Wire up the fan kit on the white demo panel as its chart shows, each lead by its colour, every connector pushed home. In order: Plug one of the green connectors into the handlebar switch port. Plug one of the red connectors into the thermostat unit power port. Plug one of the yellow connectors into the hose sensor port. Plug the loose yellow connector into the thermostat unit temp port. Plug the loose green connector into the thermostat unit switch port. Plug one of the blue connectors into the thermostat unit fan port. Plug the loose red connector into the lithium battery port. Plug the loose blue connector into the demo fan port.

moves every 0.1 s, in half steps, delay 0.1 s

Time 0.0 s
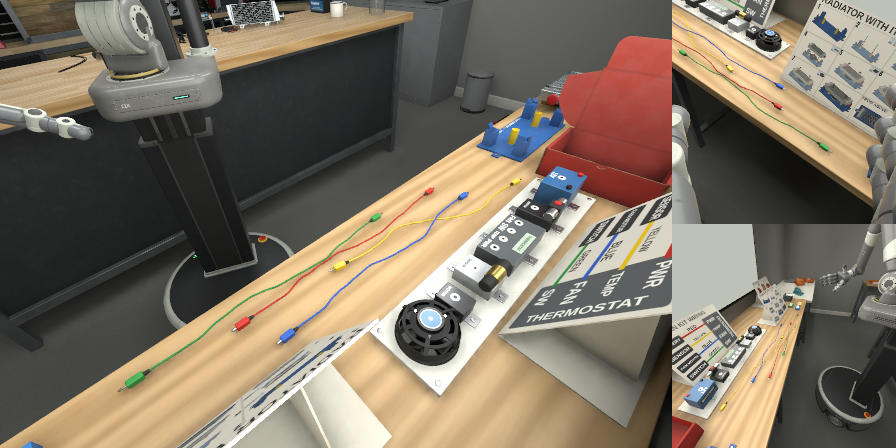C542 R377555356587541471474487404152t500408676i530590678m500590678r470590678e362446412

hold
B500500502
B500500508
B500500517
B500500526
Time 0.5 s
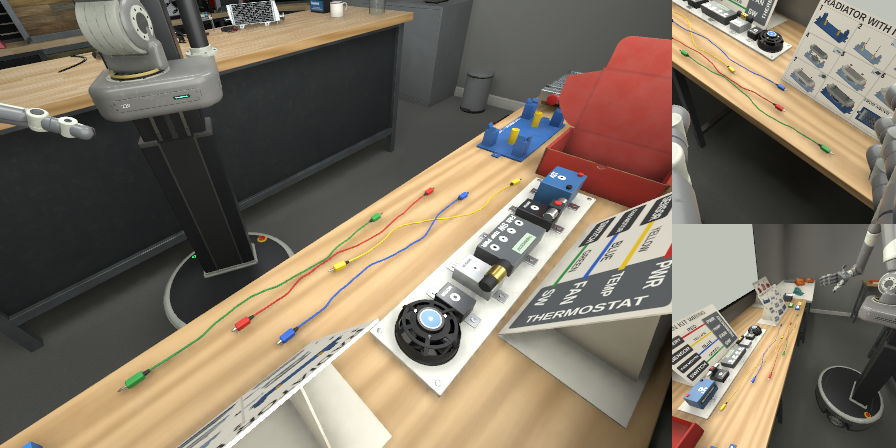C542 R380555356587541473477487404152t500408676i530590678m500590678r470590678e363446412

R503500500 B500500533
B500500540
B500500547
B500500554
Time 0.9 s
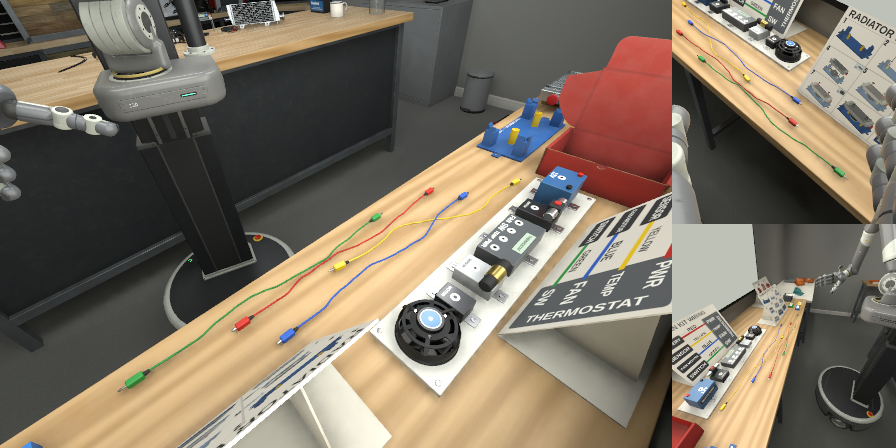C542 R395555359590541484489487402152t500408676i530590678m500590678r470590678e371446412

B500500560
B500500565
R501500502 B500500570
B500500574
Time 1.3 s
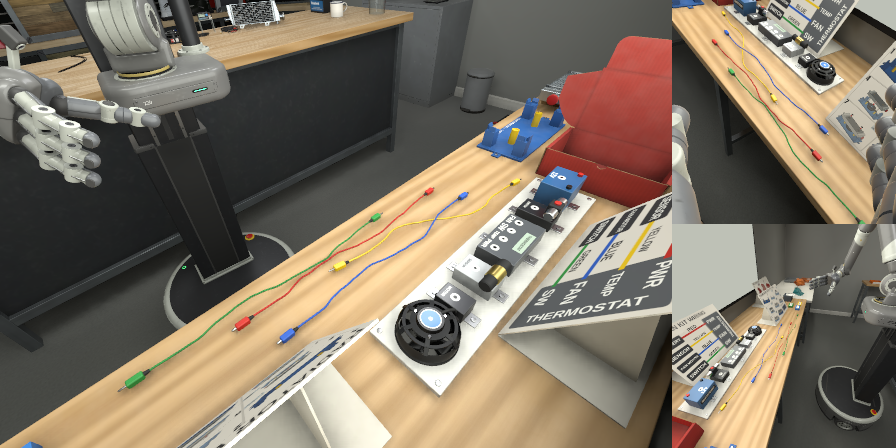C542 R417555367591541502508487401152t500408676i530590678m500590678r470590678e383446415

B500500576
B500500578
B500500580
B500500581
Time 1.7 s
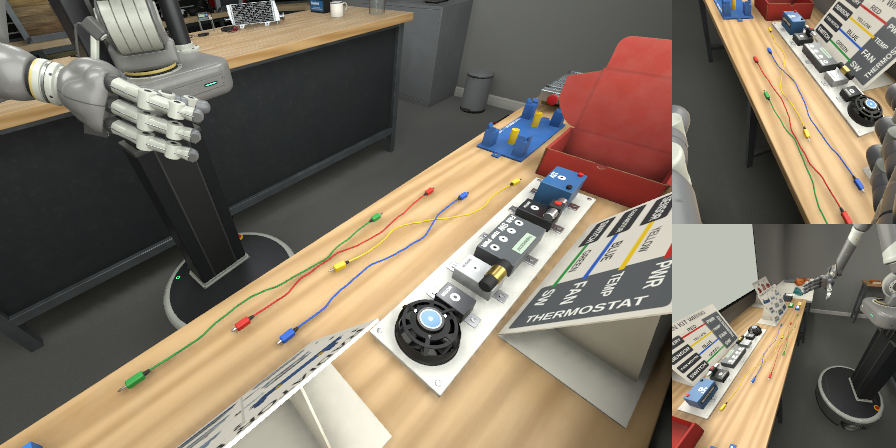C542 R442555382588541525532487406152t500408676i530590678m500590678r470590678e397446420

B500500580
B500500578
B500500576
B500500574
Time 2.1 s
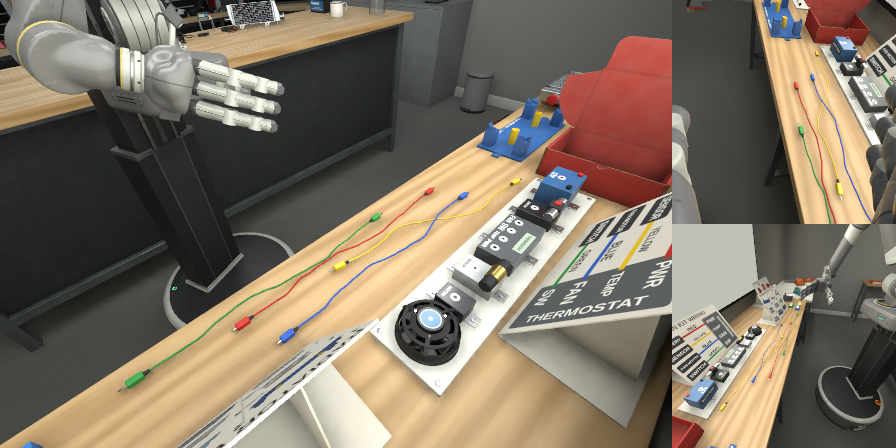C542 R462555403579541545554487417152t500408676i530590678m500590678r470590678e409446429

B500500570
B500500565
B500500560
B500500554
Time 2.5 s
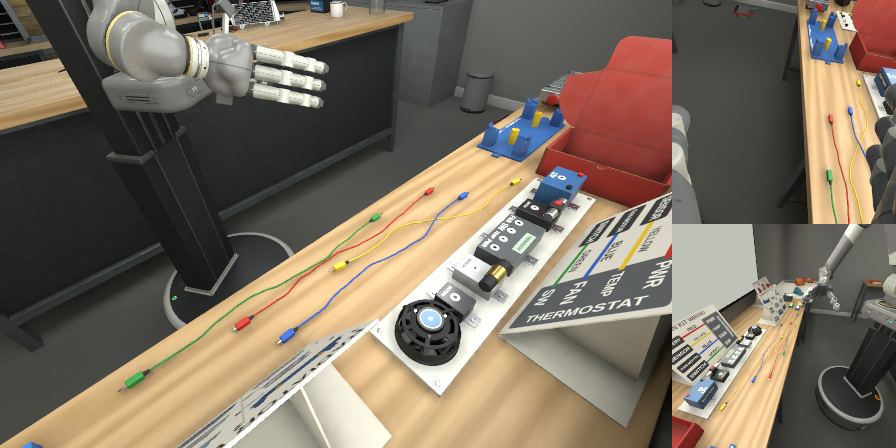C542 R474555424568541561570487430152t500408676i530590678m500590678r470590678e417446439

B500500547
B500500540
B500500533
R499500497 B500500526
